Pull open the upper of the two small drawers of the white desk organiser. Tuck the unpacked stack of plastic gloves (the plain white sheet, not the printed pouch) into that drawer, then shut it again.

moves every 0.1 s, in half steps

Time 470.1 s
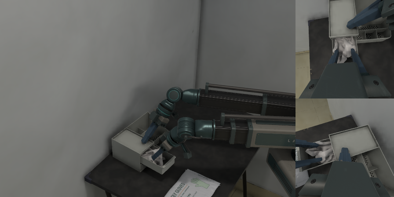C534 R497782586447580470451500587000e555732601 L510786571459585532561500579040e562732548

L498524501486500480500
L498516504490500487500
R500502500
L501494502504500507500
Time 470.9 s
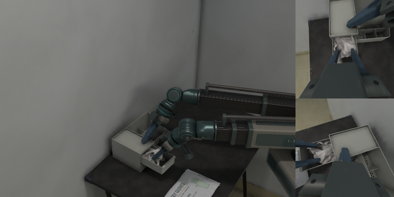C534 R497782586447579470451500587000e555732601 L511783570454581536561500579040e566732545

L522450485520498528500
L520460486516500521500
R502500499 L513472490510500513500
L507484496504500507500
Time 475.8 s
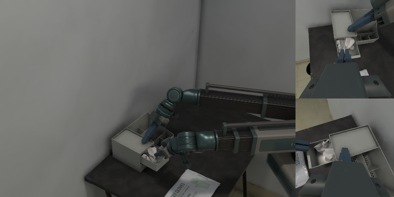C534 R497782586447579470451500587000e555732601 L508779566457573553569488572000e561732534

L446524526481490495500
L468532516479494484500
L484534509479496480500
L494532506479498480500
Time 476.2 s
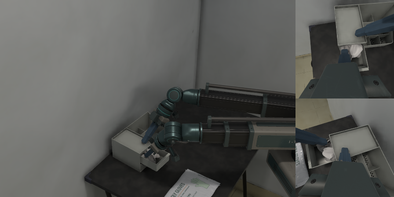C534 R497782586447579470451500587000e555732601 L500785570462584539564493576000e549732544

L493524508483498482500
L490514510489498488500
L488504511
L490496510503500501500
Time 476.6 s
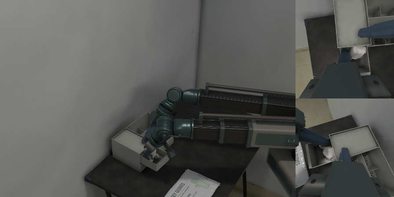C534 R497782586447580470451500587000e555732601 L498789571469590531563495578000e543732549

L499484505510502510500
L510472497517504518500
L531464485523506517500
L551462473526508513500
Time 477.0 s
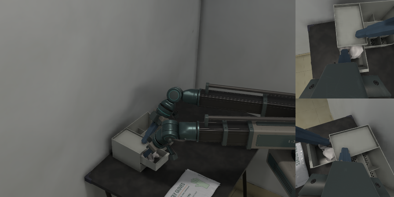C534 R497782586447579470451500587000e555732601 L500784570462583542565492575000e550732543

L572470461524512505500
L585482456518514495500
L578500460506510487500
L563516469496506481500
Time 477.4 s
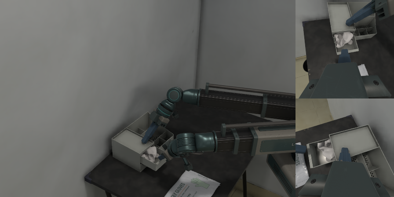C534 R497782586447579470451500587000e555732601 L516781562467577554570481568000e562732530

L535528485485500478500
L511534496476496479500
L501528502479496484500
L498516501485498490500
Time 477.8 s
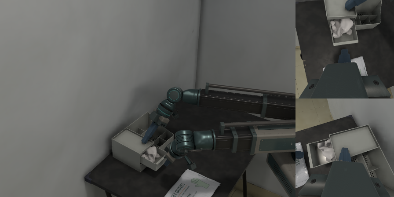C534 R497782586447579470451500587000e555732601 L520787560478587544567481572000e560732534

L498506501
hold
hold
hold
L496498505
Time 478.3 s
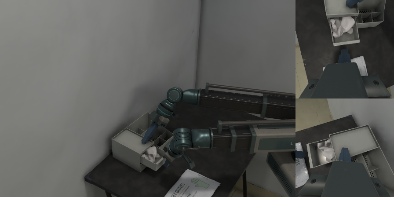C534 R497782586447579470451500587000e555732601 L520788560480589541566482573000e559732535

L489500509497500499500
L479500516
L471500521497500499500
L467500526
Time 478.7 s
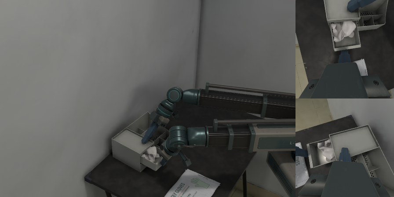C534 R497782586447579470451500587000e555732601 L516789563481590539566483573000e554732538

L463498528
L463496528
L465496527
L472496520
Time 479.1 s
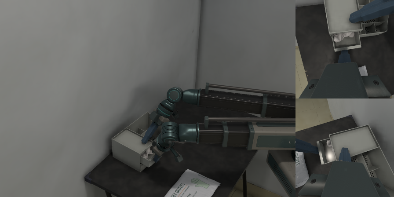C534 R497782586447579470451500587000e555732601 L509789568481590539566483573000e547732543

L483496514
hold
hold
hold
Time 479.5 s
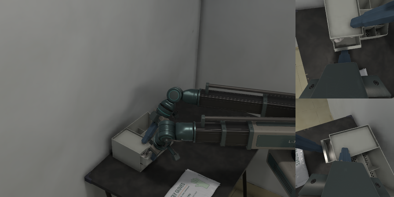C534 R497782586447579470451500587000e555732601 L507789570481590539566483573000e545732544

L494496506
L487496510
L481496515
L476496518
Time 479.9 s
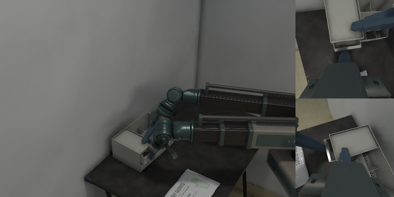C534 R497782586447579470451500587000e555732601 L504789572481590539566483573000e543732546

L479496516
L484496512
L489496509
L491496508
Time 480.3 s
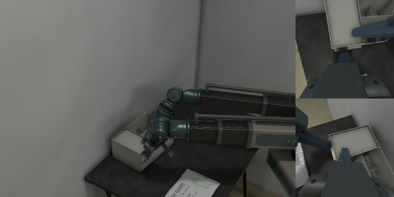C534 R497782586447579470451500587000e555732601 L501789574481590539566483573000e539732548

L494496506
L493496504
L494496506
L494496506
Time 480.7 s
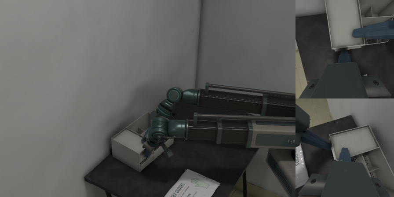C534 R497782586447579470451500587000e555732601 L500789575481590539566483573000e538732548

R503500498501498497500
L496496505
hold
hold
hold
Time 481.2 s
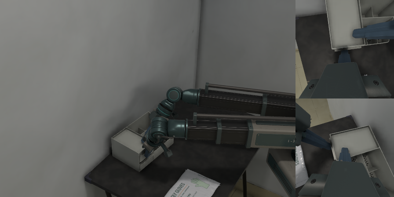C534 R497782587447579470450499587000e555732601 L500789575481590539566483573000e538732549

R502494496498500501540 L503494498503500501540
R502486496495500507540 L509492492504500502540
R510472501492500514540 L523488480506500503540
R524460509489498520540 L538482469510500506540
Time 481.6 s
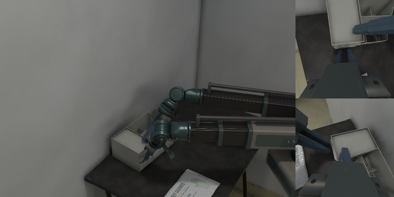C534 R498779587441574467450500587000e558733602 L503788572480588542567481572025e541733546

R549460518489498520540 L543474459516502512540
R571464528491500517540 L545466454520506514540
R583470533492500514540 L546462451522506515534
R582474534493500511540 L541460456522506515500
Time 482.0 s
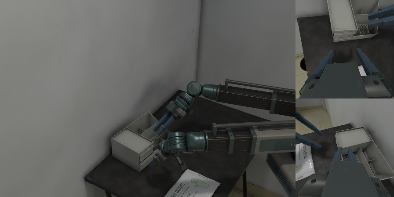C534 R513773593433564462450500587028e576732609 L512782562473579555571478567080e554732532

R563482526495500507540 L531468466517504513500
R540488518498500504540 L521478476509502508500
R518492508499500503531 L510488490505502504500
hold
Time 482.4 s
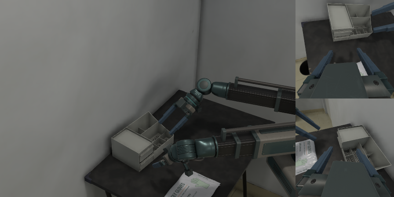C534 R520771596431561461450500587080e587732613 L516779558470573561574478564080e561732524

L502496499
hold
hold
hold
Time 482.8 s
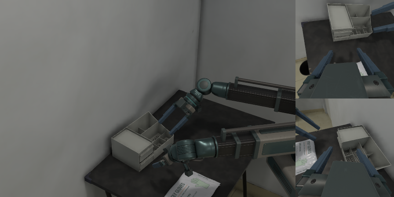C534 R520771596431561461450500587080e587732613 L516779558470573561574477564080e561732524

hold
hold
hold
hold
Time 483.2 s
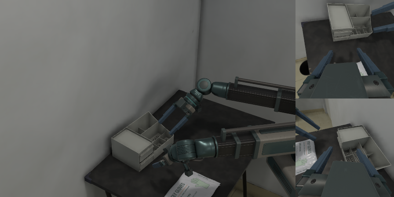C534 R520771596431561461450500587080e587732613 L516779558470573561574477564080e561732524

done
